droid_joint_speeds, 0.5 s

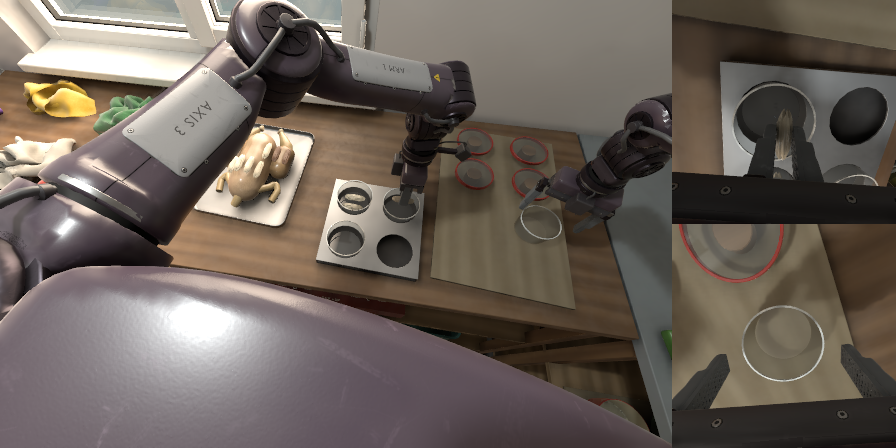R joints 92 38 -116 62 -68 12 128, 588 -332 89, 0 0 -100, -20 -98 0, 110. L joints 92 -4 -122 56 -67 28 71, 528 -5 80, -17 -3 -99, -97 -15 17, 14. Torso joints 750. Base. Camera 118 19 662, 44 16 -89, 34 -94 0

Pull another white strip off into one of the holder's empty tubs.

[-0.05, -0.03, 0.00, -0.06, 0.04, 0.00, -0.01, 0.00, -0.05, -0.01, -0.01, -0.01, 0.03, -0.03, 0.01, 0.92, 0.000, 0.000, 0.000, 0.000]
